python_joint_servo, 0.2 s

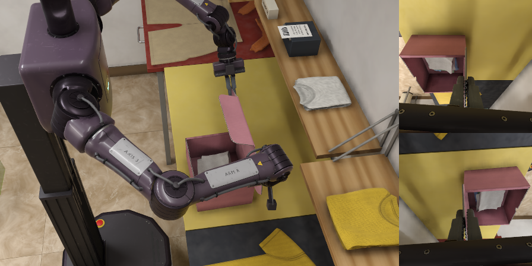R joints 67 46 -75 70 -69 13 19, 567 -214 263, 4 50 -87, -100 -1 -5, 5. L joints 94 47 -122 84 -37 25 43, 556 188 263, 8 -50 -86, 100 -1 9, 5. Torso joints 945. Base. Camera 272 -982 1397, 9 65 -75, 99 -14 -1
right.servo_j([1.161, 0.806, -1.313, 1.215, -1.206, 0.227, 0.327])
right.gripper.move(0.005)
left.servo_j([1.641, 0.817, -2.134, 1.468, -0.643, 0.440, 0.746])
left.gripper.move(0.005)
torso.move(0.945)
base.move(0.000, 0.000, 0.000)

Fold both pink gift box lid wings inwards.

right.servo_j([1.095, 0.876, -1.261, 1.336, -1.147, 0.178, 0.451])
right.gripper.move(0.008)
left.servo_j([1.621, 0.864, -2.106, 1.522, -0.620, 0.374, 0.808])
left.gripper.move(0.007)
